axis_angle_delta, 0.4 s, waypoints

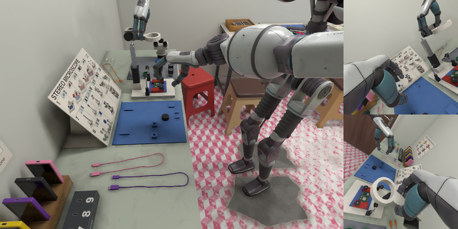R 690 -372 1099, 15 -9 -98, 52 85 0, 30, tips 21 31 153, 34 81 154, 9 82 154. L 659 -27 1027, 36 -21 -91, -79 45 -42, 47, tips 21 -24 153, 34 -92 155, 9 -92 154. Base. Camera 882 694 1478, -24 -72 -65, -95 32 -1

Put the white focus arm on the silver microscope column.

right position: 0.7 5.4 3.0; rotation: 0.02 0.00 1.00 13.6; gripper: 1.5; thumb: 0.3 3.0 -1.0; index: -0.2 -1.6 -0.5; middle: -0.1 -1.5 -0.6
left position: -0.1 0.0 0.0; thumb: 0.0 0.0 0.0; index: 0.0 -0.1 0.0
base: 0.0 0.0 0.0
